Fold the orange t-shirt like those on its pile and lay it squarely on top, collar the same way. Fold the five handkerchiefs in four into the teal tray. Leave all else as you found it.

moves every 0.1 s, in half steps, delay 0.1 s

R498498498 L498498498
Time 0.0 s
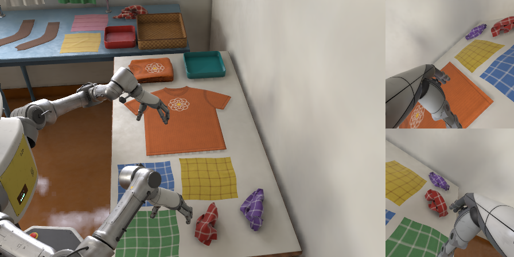C543 R490788449500600500600500496104t509490633i525612635m507613635r489613631e426744371 L464787573500600500400500503104t509510633i525388635m507387635r489387631e386791619

L493496509500496500500e489492509
L485492526500492500500e471472524
L477488545500486500500e456464532
L469486562500480500500e438454538
L466484571500478500500e434458534
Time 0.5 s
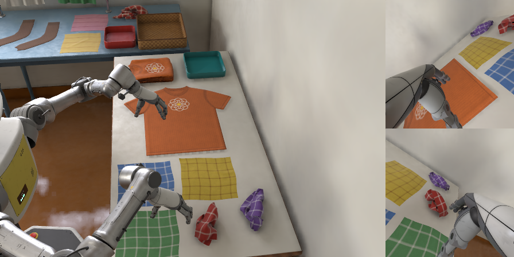C543 R490788449500600500600500496104t509490633i525612635m507613635r489613631e427744371 L461786580500600500400500495104t509510633i525388635m507387635r489387631e380786624

L464484571500478500500e442476523
L466486571502478500500e453492514
L466484571502478500500e461500509
L464484571502476500500e455486512
L464486571502476502500e449474514
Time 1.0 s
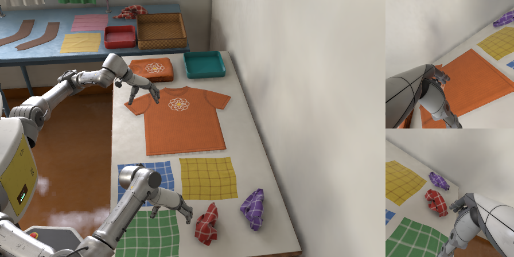C543 R490788449500600500600500496104t509490633i525612635m507613635r489613631e426744371 L452782600501600499403500474104t509510633i525388635m507387635r489387631e363781630

L464484571502478502500e459482509
L467484573502478500500e466496504
L467486573500478502500e463488507
L466486571500478502500e461478507
L464484571502476500500e468486504
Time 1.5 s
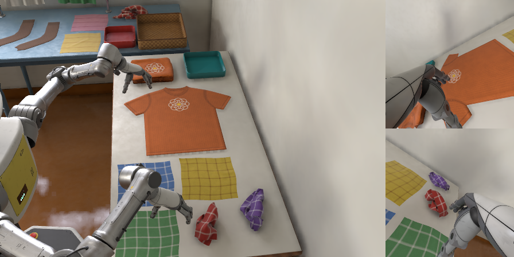C543 R490788449500600500600500497104t509490633i525612635m507613635r489613631e426744371 L443779620500600499411499455104t509510633i525388635m507387635r489387631e351778632

L464482571502476500500e470488504
L464486571502478502500e466478504
L467484573502478502500e470478504
L467484573502476500500e482488502
L464484571502476500500
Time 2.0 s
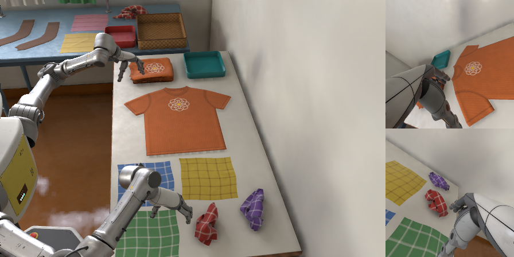C543 R489788449500600500600500496104t509490633i525612635m507613635r489613631e426743371 L434774640500600499423500437104t509510633i525388635m507387635r489387631e341774633

L464484571502478502500
L464486571502478502500
L465486573502476502500
L465486573502476500500
L466484571502478500500
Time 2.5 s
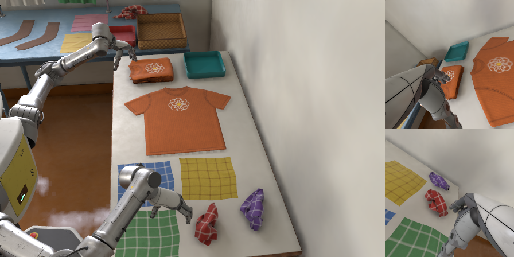C543 R490788449500600500600500496104t509490633i525612635m507613635r489613631e426744371 L425771661500600500438500421104t509510633i525388635m507387635r489387631e338773633

L466484571502478500500
L464486571502476502500
L465486573502476502500e498476502
L469486562502480500500
L474490550502484500500
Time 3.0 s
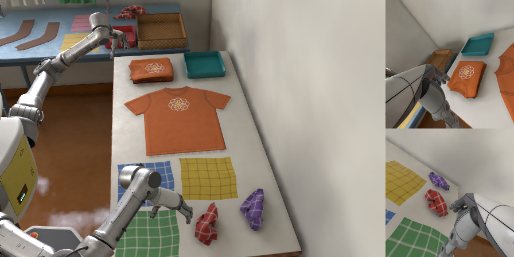C543 R490787449500600500600500496104t509490633i525612635m507613635r489613631e426744371 L416767681500600499456499410104t509510633i525388635m507387635r489387631e337769634

L484494530502490500500
hold
hold
L498498498
hold
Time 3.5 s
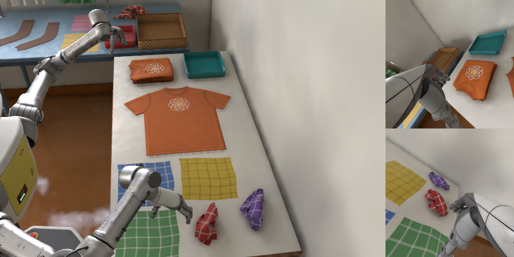C543 R490788449500600500600500496104t509490633i525612635m507613635r489613631e426744371 L414766686500600500462500408104t509510633i525388635m507387635r489387631e338768634

hold
L498498496
L499496494 B500501500
L499496494 B500502500
L499498494 B500502501
L501498492 B499503501
L501496488 B499504501
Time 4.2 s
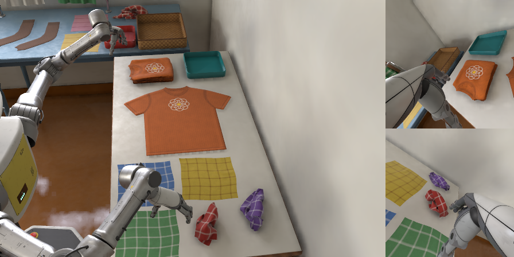C543 R490788450500600500600500497104t509490633i525612635m507613635r489613631e427744371 L414766686500600500462500408104t509510633i525388635m507387635r489387631e337768634

L501496488 B500504501
L503498488 B500504501
L504498485 B499505501
L502498486 B499506501
L502498484 B499507502
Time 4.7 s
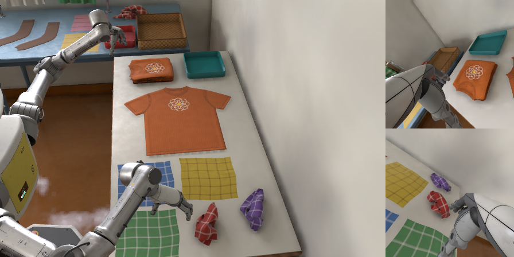C543 R489788453500600500600500497104t509490633i525612635m507613635r489613631e427744375 L414766686500600500462500407104t509510633i525388635m507387635r489387631e337769637

L504498481 B499507502
L504496481500502500500 B499507502
L506496479 B499508502
L505496477 B499509502
L505498477 B499509502
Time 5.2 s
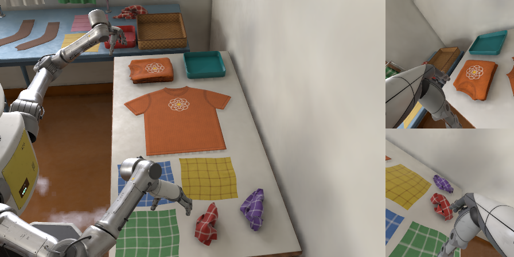C543 R489788458500600500600500498104t509490633i525612635m507613635r489613631e427744379 L414766686500600501462501408104t509510633i525388635m507387635r489387631e336769641

L505498477 B498510502
L507498475498502500500 B498510503
L507498473 B499511503
L507496473e502490502 B499511503
L509496473 B498512503
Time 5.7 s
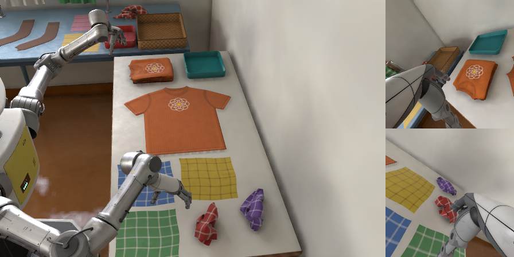C543 R489787465500600500600500499104t509490633i525612635m507613635r489613631e428744385 L413766686500600500462500408104t509510633i525388635m507387635r489387631e334769646

L508496469500502500500 B498512503
L508496469 B498512503
L508498469 B498513503
L510498467500502500500 B498514503
L510498469 B499514503
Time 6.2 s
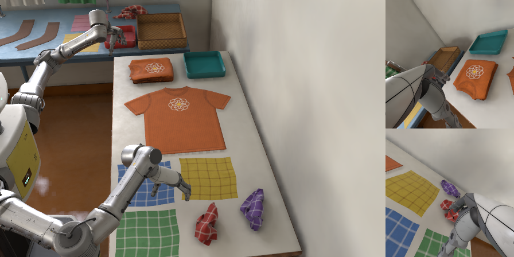C543 R488788474500600500600500500104t509490633i525612635m507613635r489613631e428744393 L413766686500600500462500407104t509510633i525388635m507387635r489387631e332768653

L510496467 B499514503
L510496465500502500500 B498514504
L510498463 B498515504
L510498463 B498515504
L512498464498502500500 B498516504
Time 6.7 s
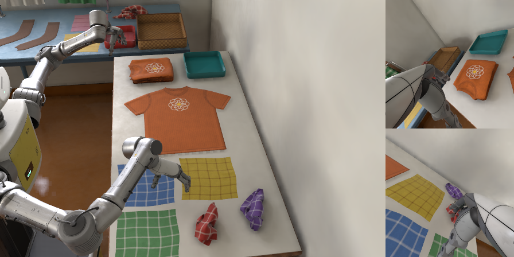C543 R487788485500600500600500501104t509490633i525612635m507613635r489613631e428744405 L413766686500600501462501407104t509510633i525388635m507387635r489387631e331767663

L511498462 B498516504
L511496462 B498516503
L511496460500502500500 B497516504
L513496460e506484501 B497516504
L511498460e506484501 B498516504
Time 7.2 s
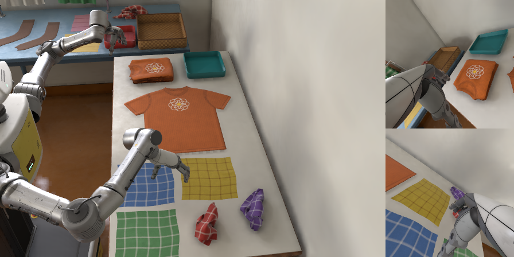C543 R487788495500600500600500503104t509490633i525612635m507613635r489613631e428744413 L413766686499600500462500407104t509510633i525388635m507387635r489387631e330766671

L511498460500502500500e508480501 B498517504
L513498460 B498517504
L513496460498502498500 B498517504
L513496458498502498500 B497517505
L513498458 B497518505
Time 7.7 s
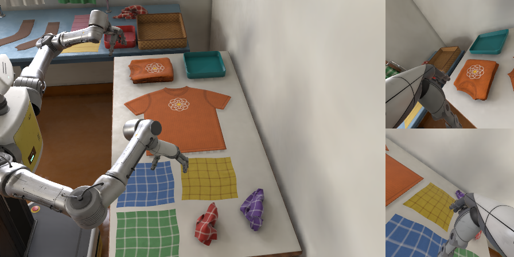C543 R485788508500600500600500504104t509490633i525612635m507613635r489613631e428743426 L413766686500600500462500407104t509510633i525388635m507387635r489387631e328760682

L511496458500502500500 B498518504
L513498458 B498517504
L515496458500502500500 B498517504
L513496458 B498517504
L511496460498502498500 B497517504
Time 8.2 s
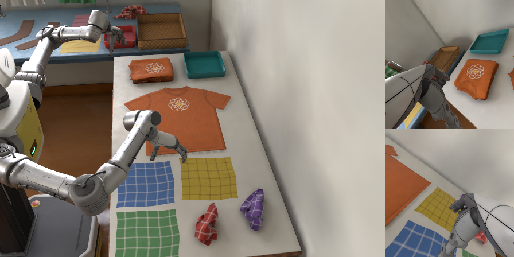C543 R484788519500600500600500506104t509490633i525612635m507613635r489613631e428743435 L413766686499600501463500407104t509510633i525388635m507387635r489387631e328754690

L511498460 B497517504
L511498458500502500500 B498518504
L513496458500504500500 B498518505
L513496460 B498517505
L511498460 B498516504
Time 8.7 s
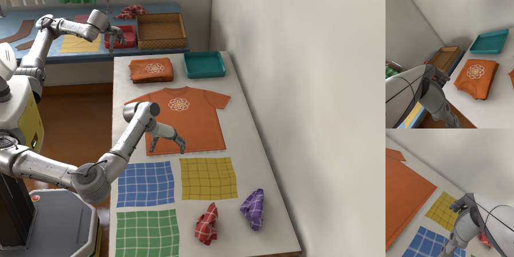C543 R482788531500600500600500507104t509490633i525612635m507613635r489613631e428743447 L413766687499600501462500407104t509510633i525388635m507387635r489387631e327745699

L511496458 B497516504
L513496458500502498500 B497517504
L511496462 B498517504
L510498465498502500500e500414466 B498516504
L510496465e503416459 B498515504
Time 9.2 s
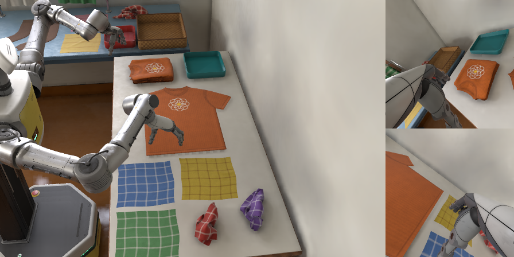C543 R480787543500600500600500509104t509490633i525612635m507613635r489613631e428743457 L413766687500600501463501407104t509510633i525388635m507387635r489387631e324726704

L509494461500502498500e507416457 B498515504
L510494463500502498500e509422457 B498515503
L510498467e515436460 B498515503
L512498466e520446463 B498515504
L510496467500502498500e520454467 B498515504
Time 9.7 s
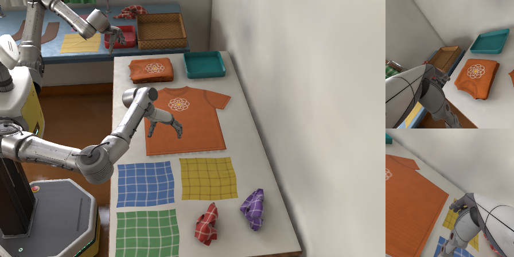C543 R478788553500600500599500510104t509490633i525612635m507613635r489613631e427744467 L412766687499600501463500407104t509510633i525388635m507387635r489387631e322705701

L508496467 B498514503
L508498467498502500500 B498513503
L510498467498502500500 B498513503
L510496469 B498513503
L508498471500502500500 B499512503
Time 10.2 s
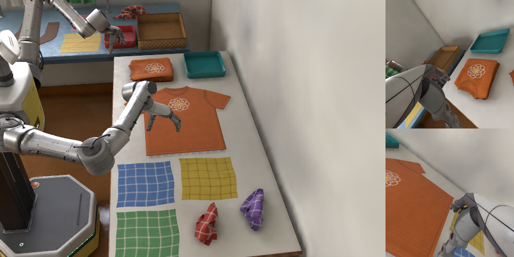C543 R477788563500600500599500512104t509490633i525612635m507613635r489613631e426744476 L412766687500600500463500407104t509510633i525388635m507387635r489387631e323695701

L509496473 B499512503
L507498473 B498511503
L507498473 B498511503
L505496475500502498500 B499511503
L507496477 B499510502
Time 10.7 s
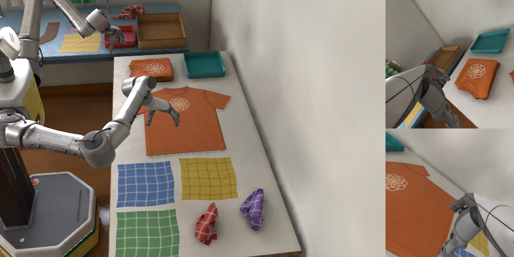C543 R475788571500600500599500513104t509490633i525612635m507613635r489613631e426744484 L412766687499600500463500407104t509510633i525388635m507387635r489387631e325689701

L507498479 B499509502
L505498477 B499509502
L506498479 B499508502
L504498481500502500500 B498507502
L504498483 B499507502
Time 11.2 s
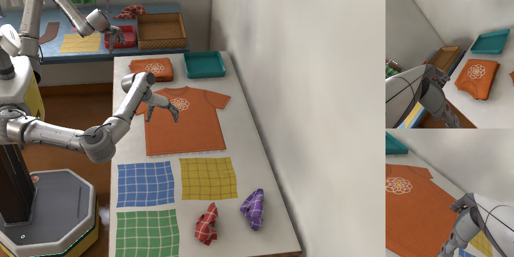C543 R474788578500600500599500514104t509490633i525612635m507613635r489613631e425743490 L412766687500600500463500407104t509510633i525388635m507387635r489387631e326685701

L502496484 B499507502
L504498485 B499506502
L503498488 B499505501
L503498488 B500505501
L503498488 B500505501
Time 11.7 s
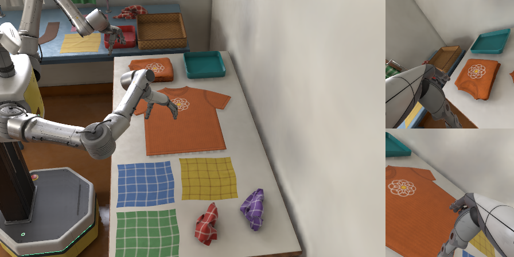C543 R473788582500600500599500514104t509490633i525612635m507613635r489613631e425744494 L412766688500600500463500407104t509510633i525388635m507387635r489387631e327683701

L501498492 B499504501
L499498492 B499503501
L499496492
L499498494 B500501500
L500498496 B500501500
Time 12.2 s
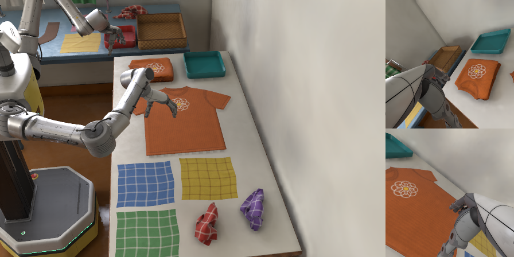C543 R472787585500600500599500515104t509490633i525612635m507613635r489613631e424743496 L412766688500600500463500407104t509510633i525388635m507387635r489387631e327682701

hold
L498498498
hold
L498498498
hold
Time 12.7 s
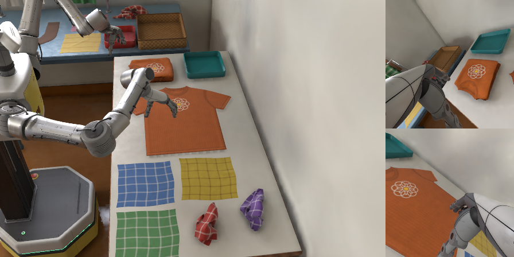C543 R472788585500600500599500515104t509490633i525612635m507613635r489613631e424744497 L412766687500600500463500407104t509510633i525388635m507387635r489387631e328682701

hold
R497502494t500502501i500498501m500497500r500497500 L502500486500506500500t500497501i500503501m500503500r500503500e513508504
R495508489t501506501i500494501m500494500r500494500 L510502471500512500500t501494501i500506501m500506500r500506500e524516513
R494514485t501509500i500491500m500491500r500491500 L515506458500520500500t501491500i500509500m500509500r500509500e532520516
R494516481t502510500i500492499m500490500r500490500 L518510449500524500500t502490500i500510500m500510500r500510500e536524518
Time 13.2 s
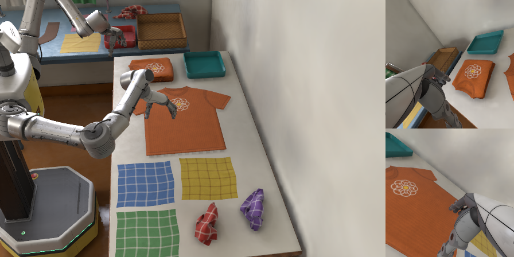C543 R472789583500600500599500515097t509494634i525606637m506608635r489609631e424744495 L414767683500600501457500409097t509505634i525393636m506392635r489391631e330683703

R493516479t502510500m500489500r500489500 L520514447498526500500t502491499i500509499m500511500r500511500e540528517
R491516479t502510500i500495499m500489500r500489500 L520516447498526498500t502491500i500510500m500511500r500511500e540530517
R493516479t502511500i500493500m500489500r500489500 L518518449498526498500t502490500i500510500m500511500r500511500e540528513
R494518481t502511500i500490500m500489500r500489500 L516520452498526500500t502489500i500511500m500511500r500511500e537526510
R494518481t502511500i500489500m500489500r500489500 L516524454498526500500t502489500i500511500m500511500r500511500e537526508
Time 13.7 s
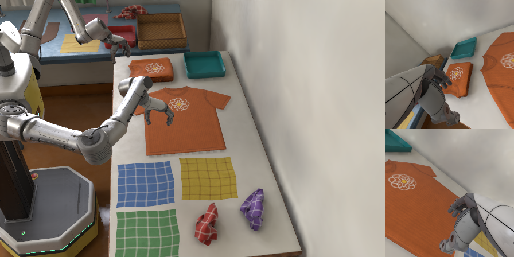C543 R470794578500600500599500515067t512511634i525595635m506591635r489591631e422746490 L419771669500600501437500422065t512490634i525409636m506409635r489408631e340690707

R493518479500502500500t502510500i500489500m500489500r500490500 L515526456498526498500t502489500i500511500m500511500r500511500e535526508
R493516479t501507500i500489500m500495500r500495500 L515528458498526498500t500496500i500503500m500501500r500505500e532520502
R492516481t500502500i500495500m500496500r500496500 L513530460498526498500t501481497i499510498m500505499r500504500e530514496
R492516481t500502500i500495500 L511532462498526498500t500501500i500502500m500502500e530514494
R494516481t500507499i500496499m500496499 L511534462498526500500t500500501e532524500
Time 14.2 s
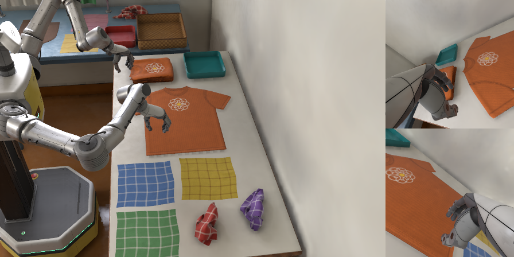C543 R469799572500600500599500514043t514522634i525581635m506580635r489580631e420749485 L424779658500600500420500440035t515473633i524423635m506419635r489420631e348695707

R494516481t500499500i500499500m500499500 L512536466500526500500e535538510
R493518479t500502500i500498500m500499500 L512536468498526498500e534548518
R493518479t500498501i500501501m500501501 L510536469498528498500e533554522
R492516481m500501500 L507536473498526498500e531560522
R492516481t500499500 L504532479498520500500e525554519
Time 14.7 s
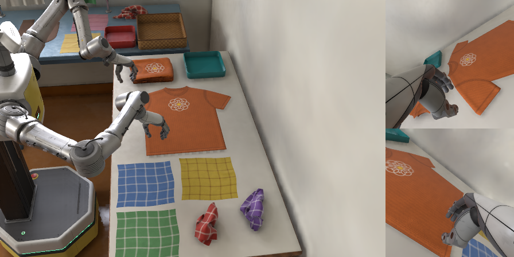C543 R468804567500600500599500514038t514524634i525578635m506578636r489579631e417751480 L428789649500600500408500462040t514477634i525422636m506421635r489421631e357705709

R494516483 L501518490498512500500e513532510
R495508489 L500506496
hold
hold
hold
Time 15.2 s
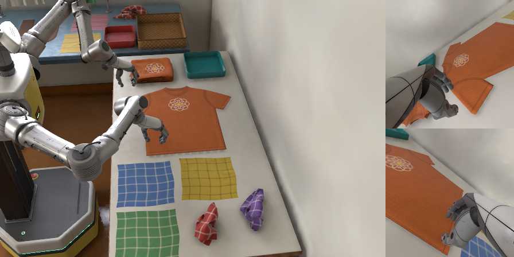C543 R467807564500600500599500514040t514523634i525579636m506579635r489579631e415752477 L428793647500600500405500469040t514477634i525422636m506421635r489421631e360712712

hold
L498498500
L496496500
hold
hold
hold
R498498500
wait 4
L498498500
L497498506500498500500
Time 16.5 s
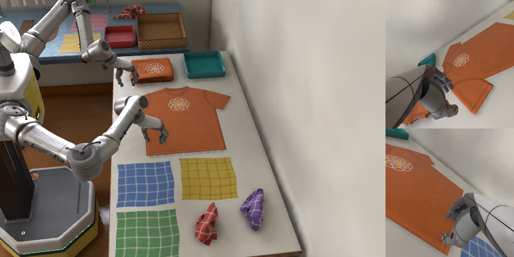C543 R467807564500600500599500514040t514523634i525579636m506579635r489579631e415752477 L428793647500600500405500469040t514477634i525422636m506421635r489421631e360712712

L494496517
L491494527498496502500e477490511
L489492538496492502500e467484512
L484490546494490503500e458484517
L480490553490490503500e446486523
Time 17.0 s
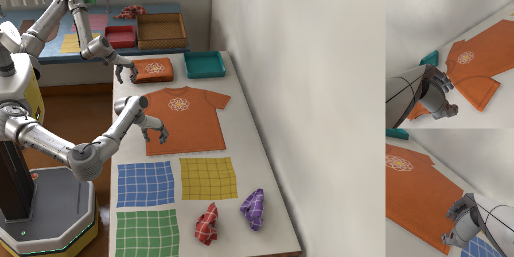C543 R467807564500600500599500514040t514523634i525579636m506579635r489579631e415752477 L426792654498600497407498464040t514477634i525422636m506421635r489421631e355710715

L477488559488488503500e439486526
L472488564484486504500e431492529
L465490563478486505500e421498532
L463492559474484503500e416508535
L462494553470484502500e416520535
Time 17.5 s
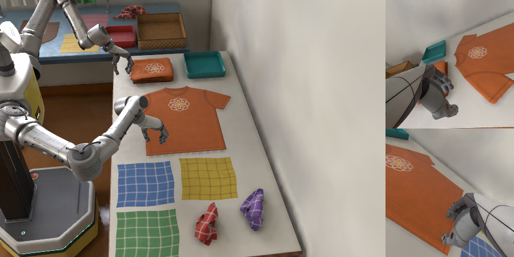C543 R467807564500600500599500514040t514523634i525579636m506579635r489579631e415752477 L419789670496598481412488454040t514477634i525422636m506421635r489421631e335708723

L466494551469486498500e416532537
L470494552475486495500e422542534
L475494557485486494500e433550528
L481494561495486495500e443558527
L485498560501486494500
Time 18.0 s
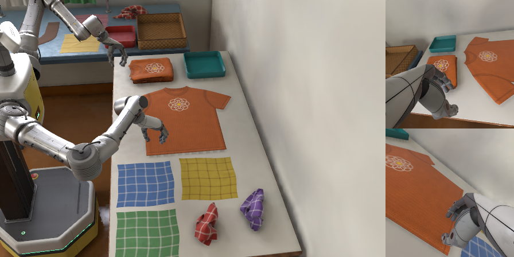C543 R466807564500600500599500514040t514523634i525579636m506579635r489579631e415752477 L411788684504591459418480447040t514477634i525422636m506421635r489421631e312719733

L488508550501488496500e469576526
L492516535500492498500e487576522
L500522518500498498500e500584520
L506528501e516590518
L512528484500504500500e536586512
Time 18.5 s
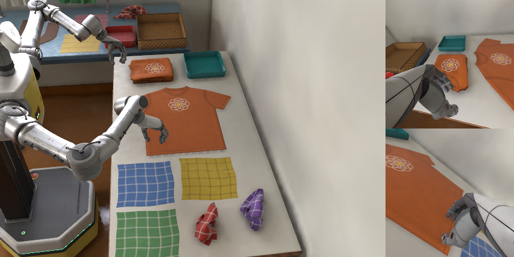C543 R467807564500600500599500514040t514523634i525579636m506579635r489579631e415752477 L411793694510590458421482441040t514477634i525422636m506421635r489421631e305748741

L521526471502508502500
L525524459504512501500e571588501
L530518448506514501500e582608498
L533516440508518501500e595584488
L534510431510520501500e601560482
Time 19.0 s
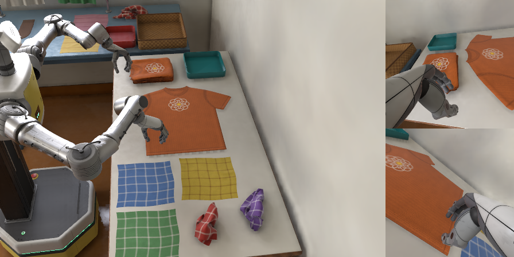C543 R467807564500600500599500514040t514523634i525579636m506579635r489579631e415752477 L417799684504592461416482449040t514477634i525422636m506421635r489421631e319766742

L533502423512522501500e606548475
L531496422514522500500
L529492422516522498500
L523488423518522498500
L519486425518520496500
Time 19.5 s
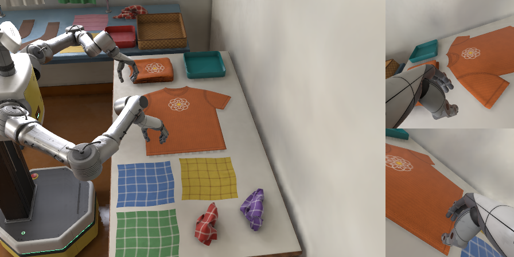C543 R467807564500600500599500514040t514523634i525579636m506579635r489579631e415752477 L426800664497596474407488465040t514477634i525422636m506421635r489421631e347777735

L516484432518520496500e586494459
L513482438518518496500e576486462
L509480444518516496500e568484463
L506482453516514496500
L503484461514512496500
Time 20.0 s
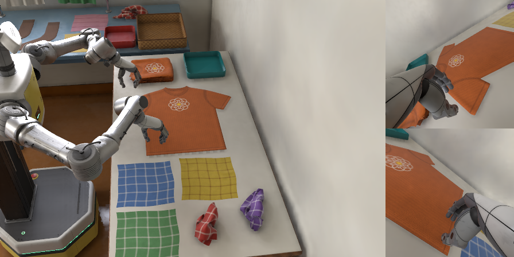C543 R467807564500600500599500514040t514523634i525579636m506579635r489579631e415752477 L430795646498600493402497481040t514477634i525422636m506421635r489421631e372774722

L502488468510510497500
L501490476508508497500
L500492486506504497500
L497496492
hold
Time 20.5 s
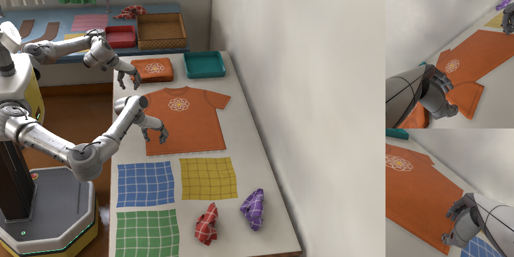C543 R467807564500600500599500514040t514523634i525579636m506579635r489579631e415752477 L431793641500600500401500486040t514477634i525422636m506421635r489421631e379773718

L498498500
hold
hold
R498502496 L498510498
R497508494500502498500 L498522498
R497512492 L496536499502502498500
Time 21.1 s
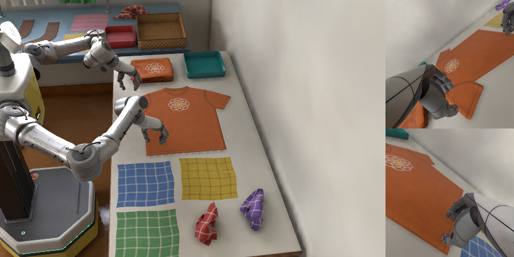C543 R466808563500600500599500513040t514523634i525579636m506579635r489579631e415753476 L431796641500600500401500486040t514477634i525422636m506421635r489421631e379774718

R495514489500500498500 L496544499e487526506
R494516487 L498546498500500498500
R495518489502500498500 L498548498500500498500
R497518488502500498500 L496548499500500496500
R497516488500500498500 L496546499
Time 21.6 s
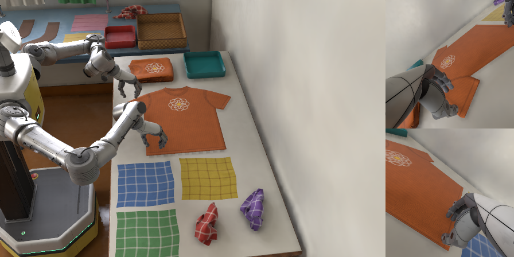C543 R466813561502600501599498513040t514523634i525579636m506579635r489579631e413754474 L431808640502600501401502487040t514477634i525422636m506421635r489421631e376781718

R497512490500500498500 L496538497500500498500
R497510492 L498528498
R498504496500502498500 L498516500
hold
hold
